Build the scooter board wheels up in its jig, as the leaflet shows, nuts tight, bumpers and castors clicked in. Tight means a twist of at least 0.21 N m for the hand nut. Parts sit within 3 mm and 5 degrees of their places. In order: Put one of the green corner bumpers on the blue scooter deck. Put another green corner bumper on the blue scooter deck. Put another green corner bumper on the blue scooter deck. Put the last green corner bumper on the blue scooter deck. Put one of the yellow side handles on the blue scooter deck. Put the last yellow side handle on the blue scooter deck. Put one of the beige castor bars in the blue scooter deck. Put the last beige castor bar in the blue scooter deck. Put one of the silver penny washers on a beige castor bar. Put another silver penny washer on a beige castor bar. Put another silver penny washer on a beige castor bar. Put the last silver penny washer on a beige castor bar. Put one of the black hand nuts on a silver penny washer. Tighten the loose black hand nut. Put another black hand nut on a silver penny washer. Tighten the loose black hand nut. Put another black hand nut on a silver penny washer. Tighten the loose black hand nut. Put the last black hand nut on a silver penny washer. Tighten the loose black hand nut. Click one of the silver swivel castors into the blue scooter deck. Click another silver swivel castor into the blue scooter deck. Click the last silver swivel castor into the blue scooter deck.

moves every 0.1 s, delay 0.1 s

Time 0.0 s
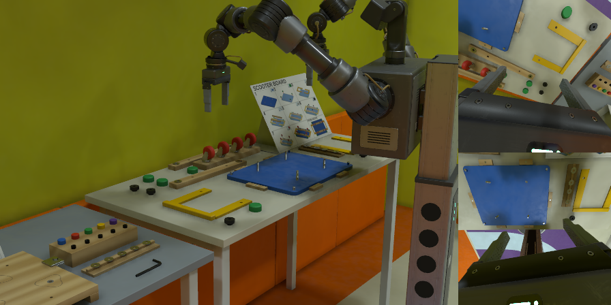C517 R583608836500600500542500591110e640516868 L496615760500600500458500409110e537539711

hold
R500498500 L500498500
R500494500e500494500 L500494500e500494500
R500488500e500487500 L500487500e500487500
R500481500e499480500 L501481500e500481499
R501476500e501478500 L501476500e500477500
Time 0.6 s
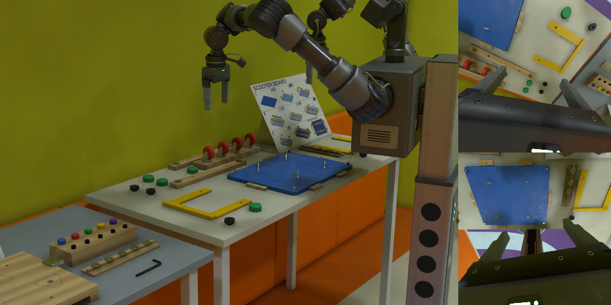C517 R583604836500600500542500591110e640512867 L496611760500600500458500409110e537535711

R501471500e503476499 L500471500e502475501
R500473500e502477499 L500473500e502476501
R500476500e501478500 L500476500e501477500
R500479500e500478500 L500479500e500478500
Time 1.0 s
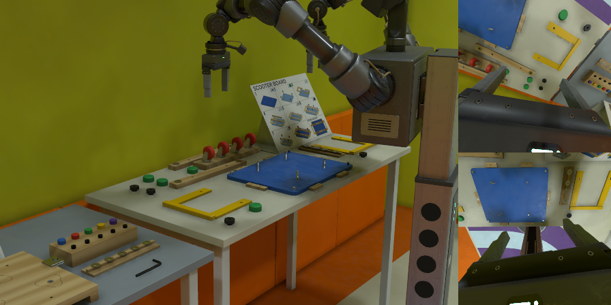C517 R583594836500600500542500591110e640502867 L496601760500600500458500409110e537525712

R500478500e500478500 L500478500e500478500
R500479500e500478500 L500479500e500478500
R501478500e500478500 L500478500e500478500
R501479500e499478500 L500479500e499478500
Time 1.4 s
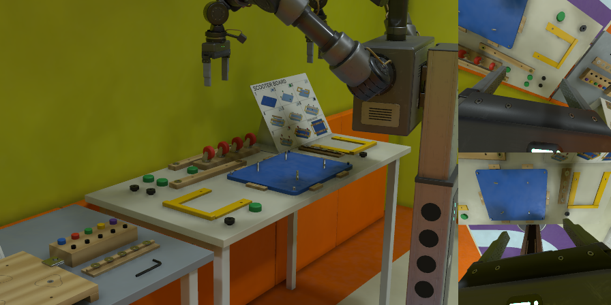C517 R583585836500600500542500591110e641494867 L496592760500600500458500409110e537516712

R500477500e500477500 L500477500e500477500
R500477500e500477500 L500477500e500477500
R500477500e500477500 L500477500e500478500
R500478500e500478500 L501478500e499478500
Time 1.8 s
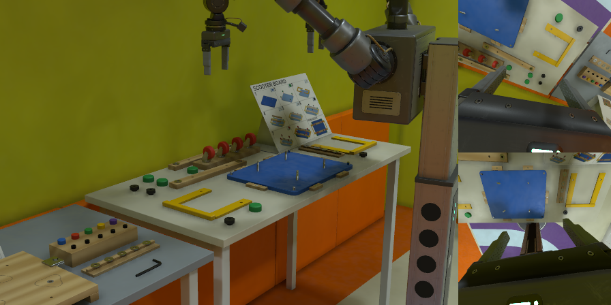C517 R583576836500600500542500591110e641485867 L496583760500600500458500409110e537507712

R500478500e499478500 L500478500e500478499
R500478500e499478500 L500478500e500478500
R500479500e499478500 L500478500e500478500
R500482500e498479501 L500482500e498480499
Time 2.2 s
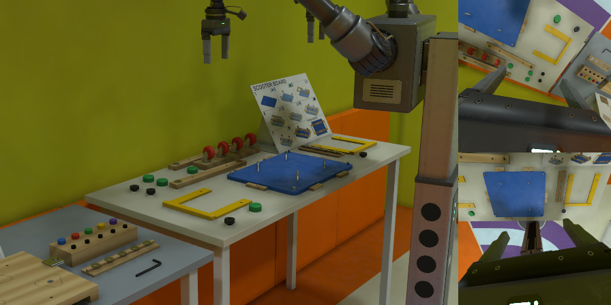C517 R583567836500600500542500591110e640476867 L496574760500600500458500409110e537499712

R501487500e497482501 L500487500e497484498
hold
hold
hold
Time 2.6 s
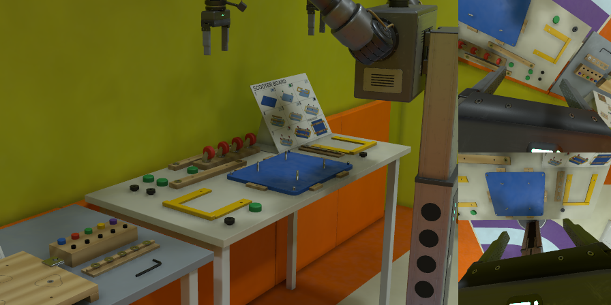C517 R583563836500600500542500591110e639471868 L496570760500600500458500409110e536495711

hold
R500499500
hold
R499502503500502500500 L502503498500500500460
R498508509500507500500e492508514 L503510496500501500460
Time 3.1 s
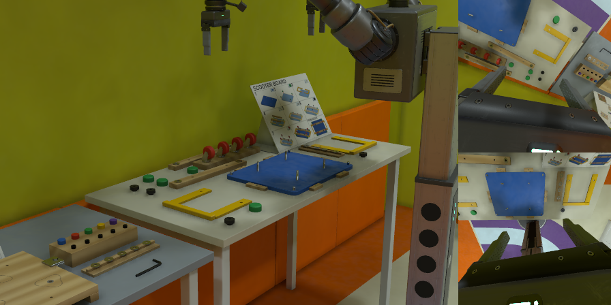C517 R583563836500600500542500591110e640471868 L496570760500600500458500409110e536495711

R496516518500515500500e485516528 L506521492500502500460
R494524528500526500500e480526541 L508533488500504500460
R492529536500536500500e480531542 L512543484500505500467
R492531539500544500500 L515551479500507500500
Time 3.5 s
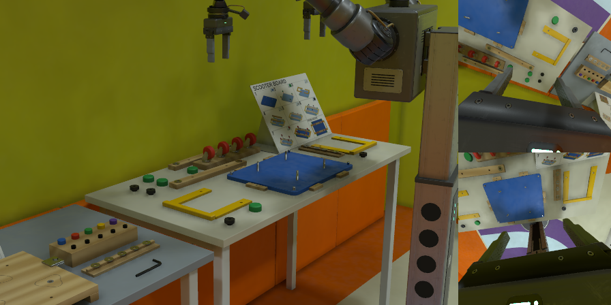C517 R581568842500600500559500581110e634477877 L498578757500600500456500410079e534498706

R492531539500548500500e487530534 L518554476500508500500e484534467
R493531538501551500500e489531533 L520555473500509500500
R492532537501550500500e490530530 L520554472500510500500
R492534538501548500500e491531528 L520554473500510499500e488540471
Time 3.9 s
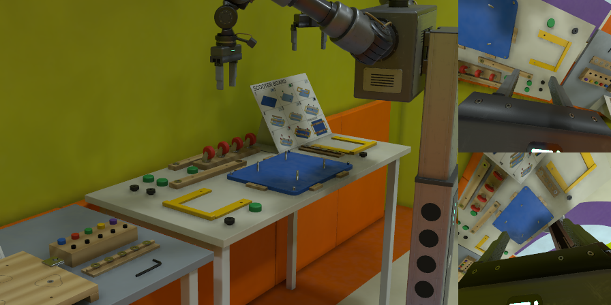C517 R577583860500600500598500521110e627493894 L506602747500600500445499417060e527513691

R493537536500543501500e491536529 L520556474500511499500e488545472
R494538530500534501500e492535525 L520556474500511500500
R495534521501521500500 L519555474500510500500e494543475
R497526512501510500500 L520555473500510500500e496545475
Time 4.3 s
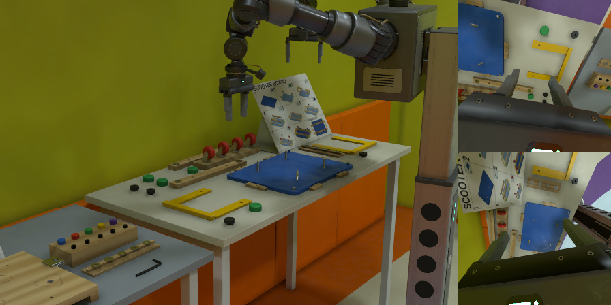C517 R574597873500600499594500467110e623506904 L514624737500600500433500426060e524531681

R499517504 L519556473500510500500e498551475
R500510500e497510506 L518556475500509500500e500549479
R500505500e498509506 L517556477500508500500e503549480
Re499505504 L516555479500506500500e505544483
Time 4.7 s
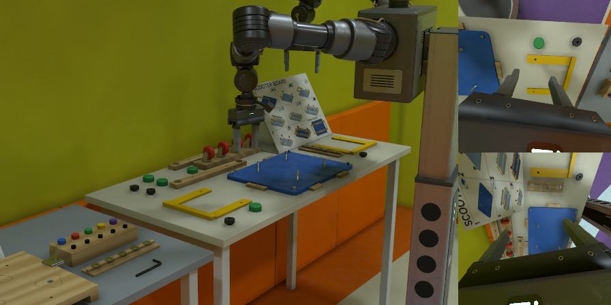C517 R574604875500600500593500462110e622510906 L522646726500600500424500435060e523550673

L514552482500505500500e505537487
L510545486e504529492
L507537490e502521497
L504527495
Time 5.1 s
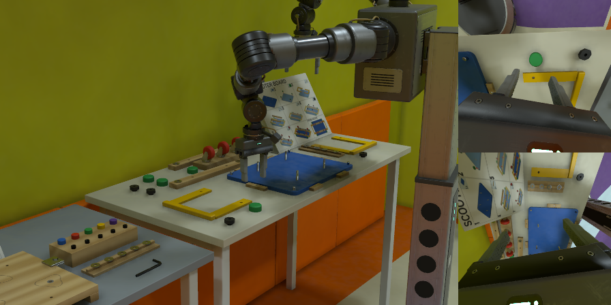C517 R574604875500600500593500463110e622510906 L527666720501600500420500440060e525563670

L503518498
L501510500
L500504500e502506496
L500501500
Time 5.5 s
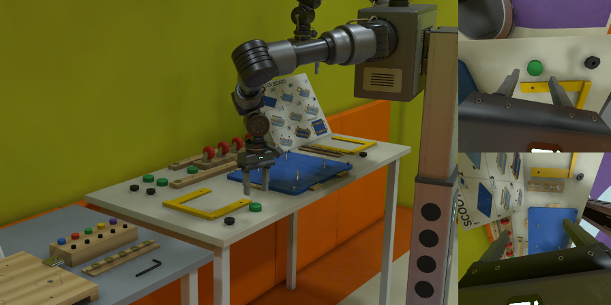C517 R574604875500600500593500463110e621510906 L528673719500600499420500440060e525566670

hold
hold
hold
L500512500
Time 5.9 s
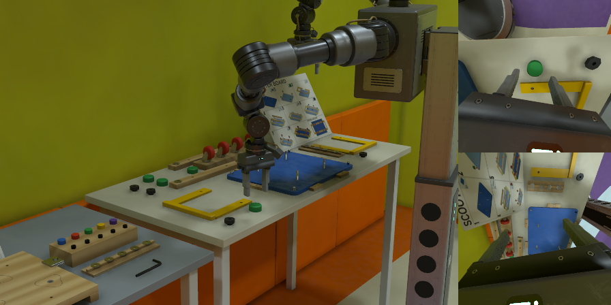C517 R574604875500600500593500463110e622510906 L528673719500600500420500440060e526567670

L499524499500501500500
L500529499
L499525499
L500517500501500501500
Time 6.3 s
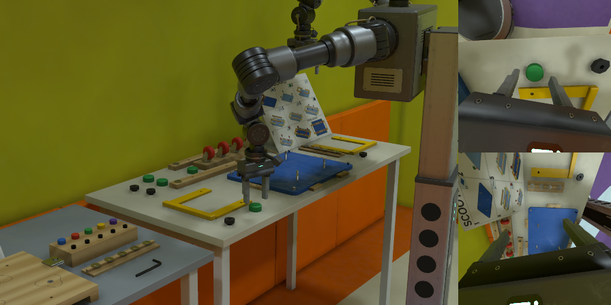C517 R574604875500600500593500463110e622510906 L527682719501600500420500440060e525573672

L500511500
hold
R501500500
hold
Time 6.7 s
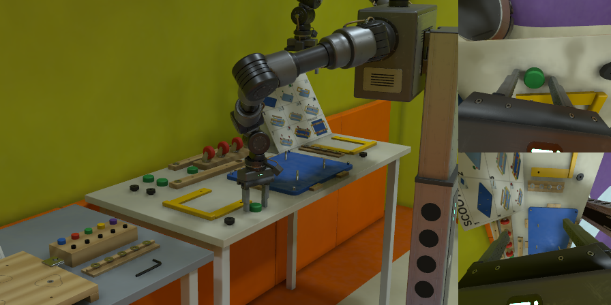C517 R574604875500600500593500463110e622510906 L527686719500600500420500440060e526575672

L500500500
hold
L500500500500500500469
hold
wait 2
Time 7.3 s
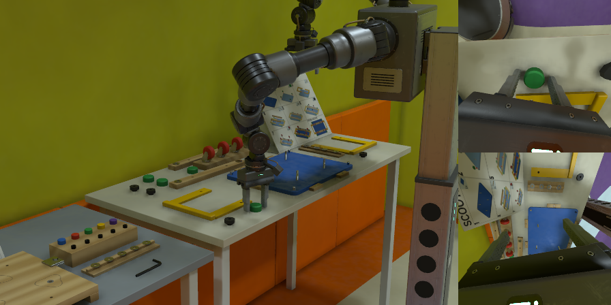C517 R574604875500600500593500463110e622510906 L527686719500600500420500440042e526575672

hold
hold
L501495500
L501487500500501500500
L504479506500504500500
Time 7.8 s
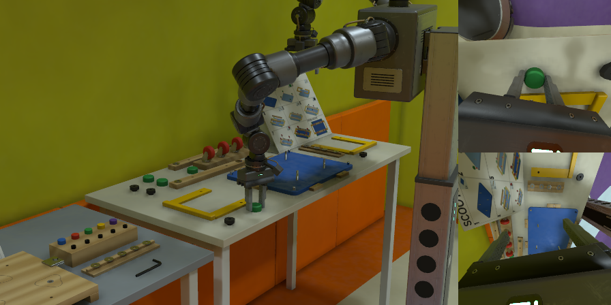C517 R574604875500600500593500463110e622510906 L527685719500600500420500440039e526574671

L510472515500510500500e493485509
L519472528499517500500e485486524
L527477539499523500500e481492542
L532483547499528500500e479498555
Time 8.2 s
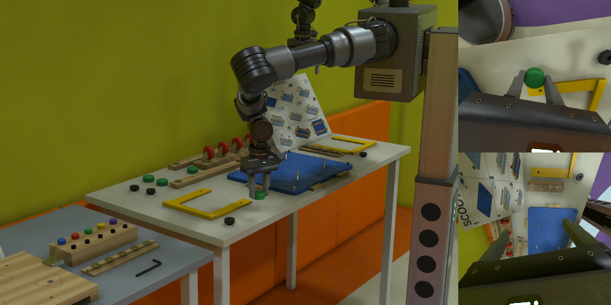C517 R574604875500600500593500463110e622510906 L532674726499600500411500454039e521569679

L535488551500531499500e481502564
L534493550500530499500e485504569
L534496549500528500500
L530501544500522500500
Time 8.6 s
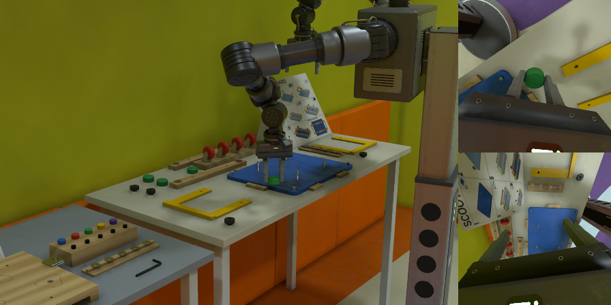C517 R574604875500600500593500463110e622510906 L545670746500600500400500493039e514570706

L526508536500515500500
L518513526500508500500
L511515515
L505512506
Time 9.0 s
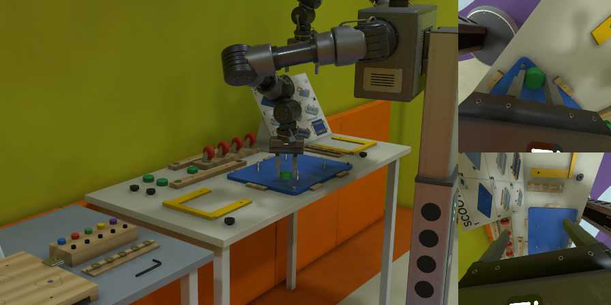C517 R574604875500600500593500463110e622510906 L554674759500600500401500512039e515576723

L501508502
L500504500
hold
L500500500
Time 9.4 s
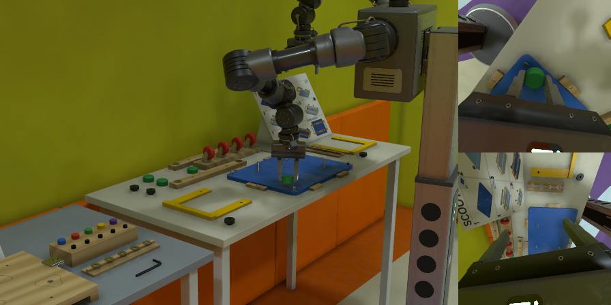C517 R574604875500600500593500463110e622510906 L555677760500600500401500512039e516579723

hold
R500500500
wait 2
L500500500500501500500
hold
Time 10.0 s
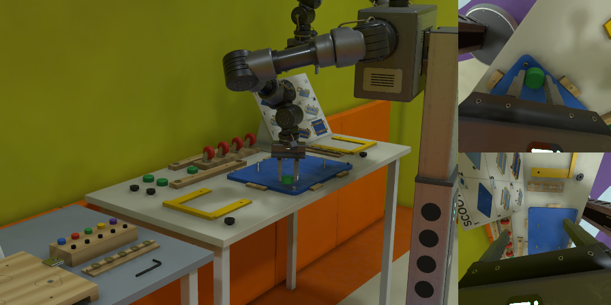C517 R574604875500600500593500463110e622510906 L555677760500600500401500512039e516579723

hold
hold
L502500498
L504501497
L505501496
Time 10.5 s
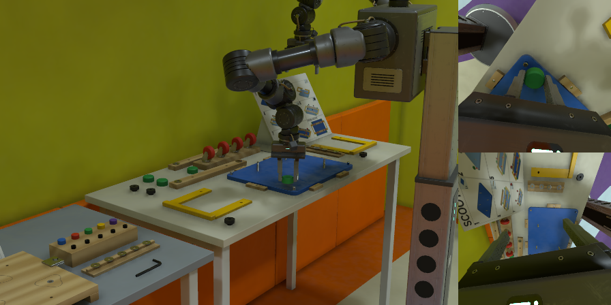C517 R574604875500600500593500463110e622510906 L555677760500600500401500513039e516579723

L505501496
L505501495
L505501495
L505501495
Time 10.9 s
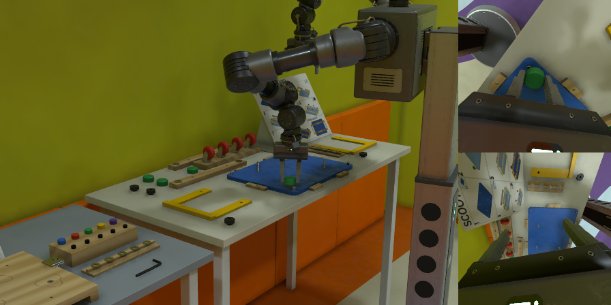C517 R574604875500600500593500463110e622510906 L557677758500600500401500513039e516580722

L504501496
L504501496
L504502496
L504503496
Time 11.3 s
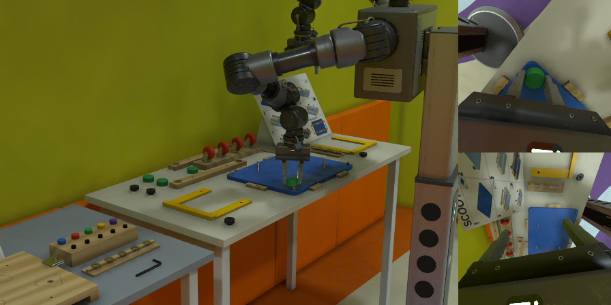C517 R574604875500600500593500463110e622510906 L559678757500600500401500513039e516581722

L503504497
L501505499
L500506500
L500506500e501502502
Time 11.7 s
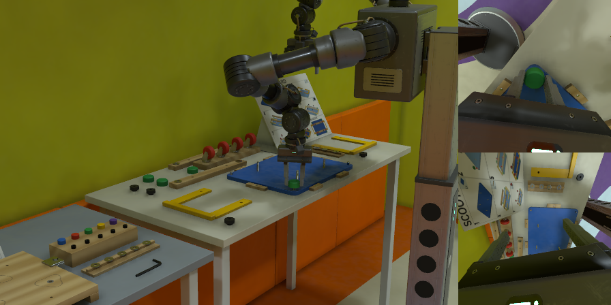C517 R574604875500600500593500463110e622510906 L559679756500600500401500513039e517583721

L500506500
L500506500
L500506500
L500506500
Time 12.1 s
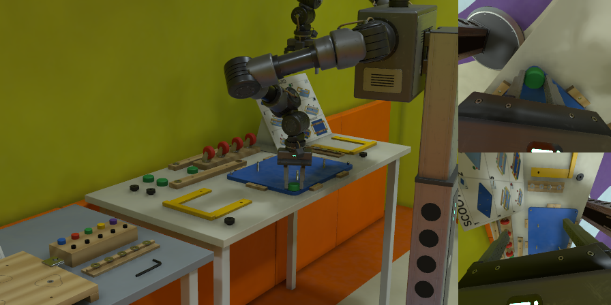C517 R574604875500600500593500463110e622510906 L560682756500600500401500513039e517584722

L500507500
L500508500
L500508501
L500500500
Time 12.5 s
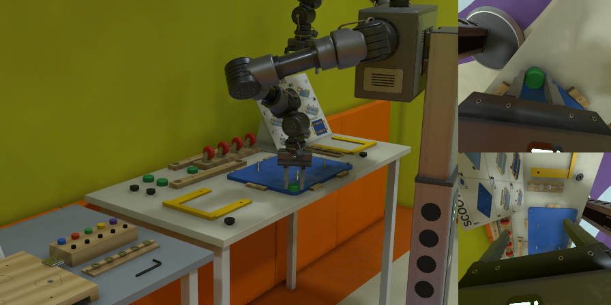C517 R574604875500600500593500463110e622510906 L560682756499600500401499513039e517584721

hold
hold
hold
hold
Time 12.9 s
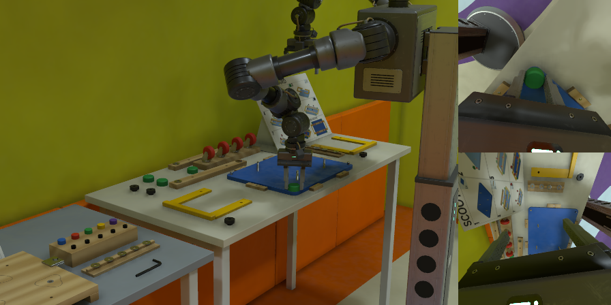C517 R574604875500600500593500463110e622510906 L560682756500600500401500513039e517584721

hold
L500499501
hold
hold
hold
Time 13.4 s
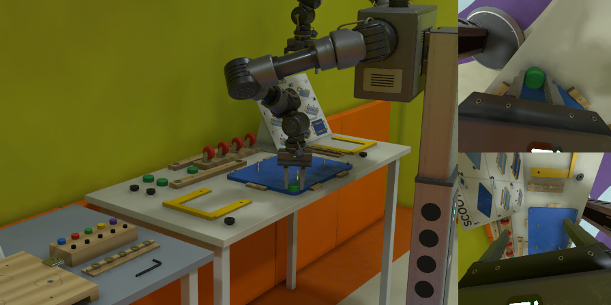C517 R574604875500600500593500463110e622510906 L560682756500600500401500513039e517584722

hold
L500499501500500500514
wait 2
L500499500
L500495499
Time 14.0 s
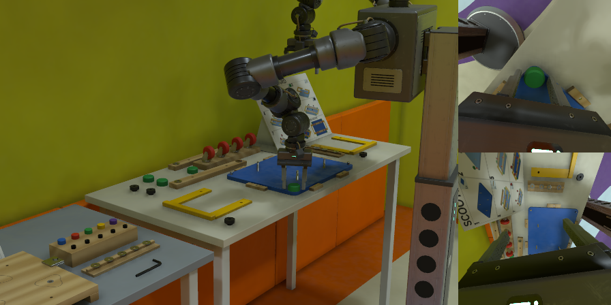C517 R574604875500600500593500463110e622510906 L560682756500600500401500513053e517584722

L500486499
L500476500
L500467500
L500465500500499499500
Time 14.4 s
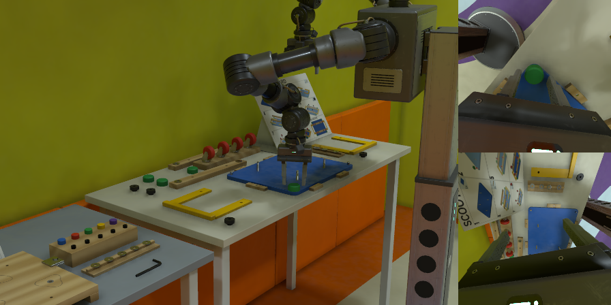C517 R574604875500600500593500463110e622510906 L559675756500600500401499513053e515577723

L500472500
L500482500
L500490500
L500495500
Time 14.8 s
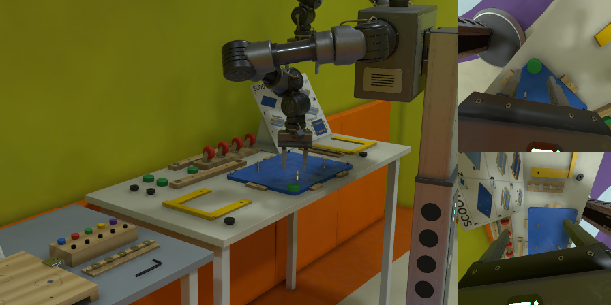C517 R574604875500600500593500463110e622510906 L560665756500600500401500512053e514571723

hold
hold
hold
B500500499
B500500494
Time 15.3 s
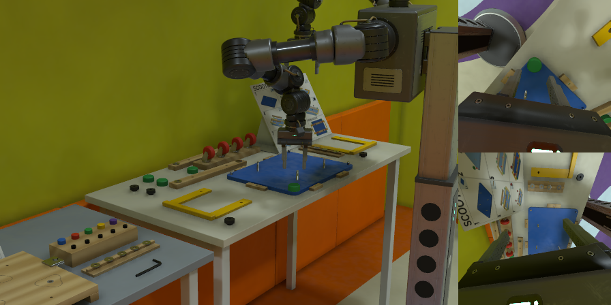C517 R574604875500600500593500463110e622510906 L559664756500600500401500512053e514570724

B500500487
B500500479
L501500501 B500500473
B500500466
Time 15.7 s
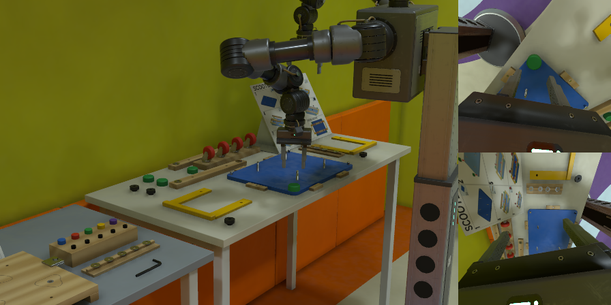C517 R578604878500600500591500459110e629510907 L559664760500600500401500517053e512570731

R501500501 B500500460
B500500454
B500500448
R501500500 B500500443
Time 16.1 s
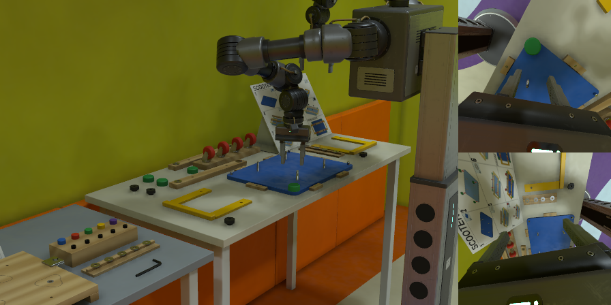C517 R593604887500600500585500447110e649510909 L559664772501600500404500529053e508570751

L501499501 B500500438
R502500500 B500500434
B500500429
L500500500 B500500425
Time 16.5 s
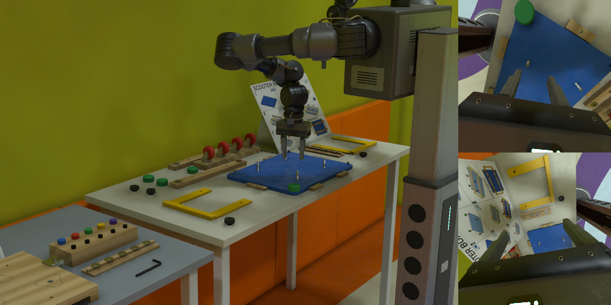C517 R617604896500600500574500432110e677510907 L561664789501600500412500547053e508570779

B500500422
B500500419
B500500417
L501500500 B500500417
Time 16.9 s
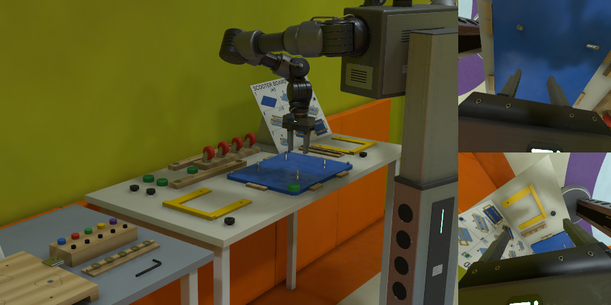C517 R648604900500600500556500417110e709510897 L569664810501600500425500566053e515570813

B500500416
L500500500500501500500 B500500415
B500500415
B500500416
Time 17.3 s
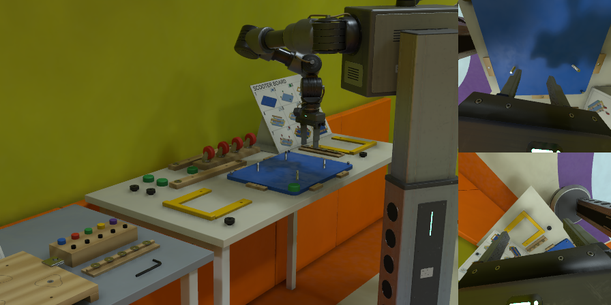C517 R678604897500600500536500407110e733511883 L580664827501600500442501581053e526570839

B500500417
B500500418
B500500421
B500500424
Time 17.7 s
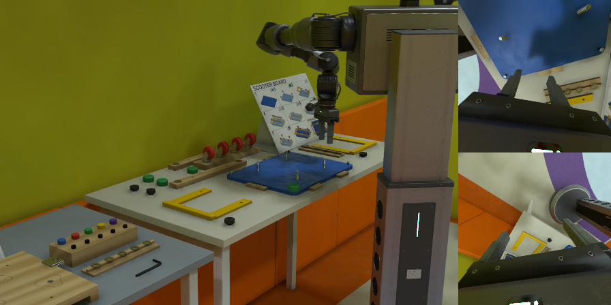C517 R713604885500600500508500400110e764511852 L600664845500600500467501594053e554570873

B500500429
L499500499 B500500432
B500500437
B500500441
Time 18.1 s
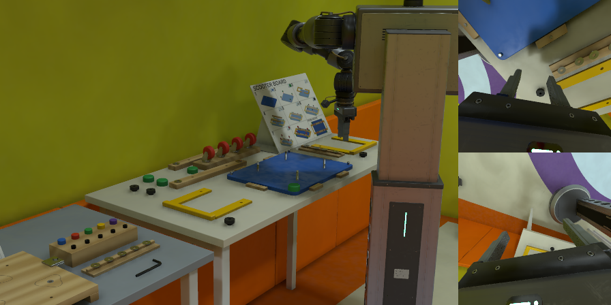C517 R736604869500600500487500401110e779511827 L617664854500600500488501599053e577570891

B500500447
B500500452
B500500457
R499500501 B500500463
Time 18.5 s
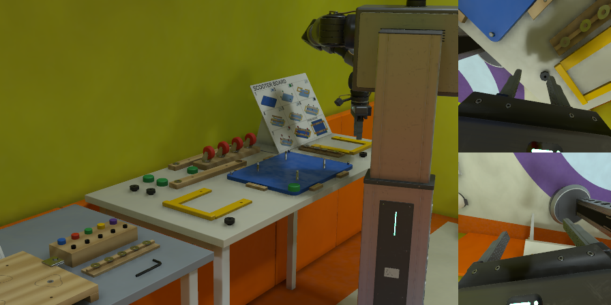C517 R751604854500600500472500404110e787511808 L631664858500600499504501600053e596570901

B500500470
L499500500 B500500477
L499500500500499500500 B500500484
R499499501 L498500500 B500500491
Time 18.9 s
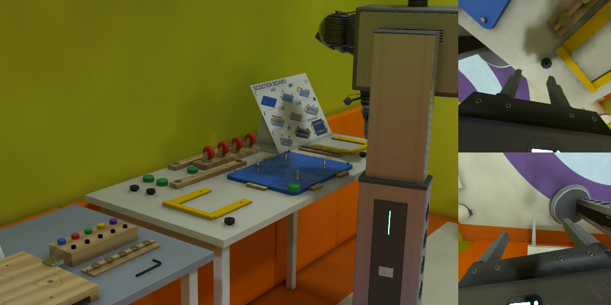C517 R758605846500600500464500407110e789511798 L639664859500600499512500599053e606570904

B498500497
B491500500
B479500501
B466500500
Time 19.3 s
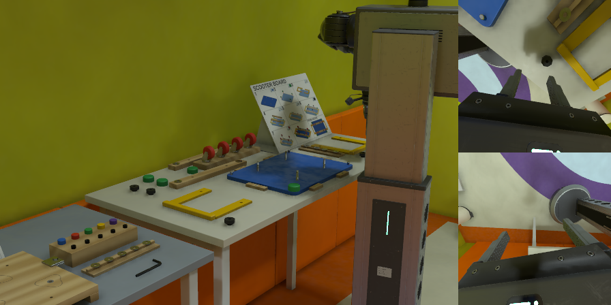C517 R758605844500600500463500407110e787510793 L638665858500600499512501599053e605570901

B454500500
B447500500
B440500500
B437500500
